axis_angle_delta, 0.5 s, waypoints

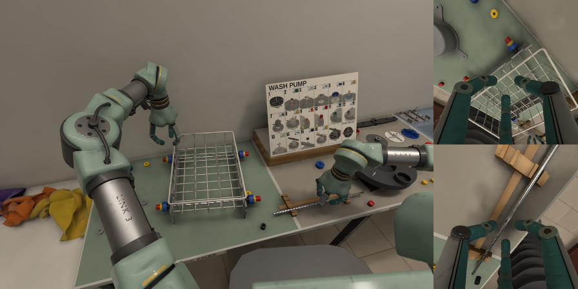R 417 -225 905, 0 0 -100, -99 -16 0, 36, tips 0 -26 146, 23 13 146, -23 13 146. L 608 328 1070, 0 -1 -100, 99 -15 0, 36, tips 0 26 147, 22 -13 146, -23 -13 146. Base. Camera 42 176 1571, 72 -3 -69, -6 -100 -2

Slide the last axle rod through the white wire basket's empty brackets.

right position: 0.4 0.1 -2.3; rotation: 0.04 -1.00 -0.04 0.4; gripper: 3.7; thumb: 0.0 0.0 0.0; index: 0.0 0.0 0.0; middle: 0.0 0.0 0.0
left position: 0.0 0.0 0.0; gripper: 3.6; thumb: 0.0 0.1 0.0; index: 0.0 0.0 0.0; middle: 0.0 0.0 0.0
base: 0.0 0.0 0.0
